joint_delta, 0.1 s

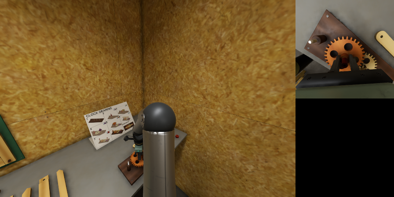R joints 51 19 19 118 -9 44 110, 394 -242 58, 0 0 -100, 69 -72 0, 27. Torso joints 499. Base. Camera -3 83 671, 66 -67 -34, -72 -70 0

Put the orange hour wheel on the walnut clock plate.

R500500500501500498500517 B500500500
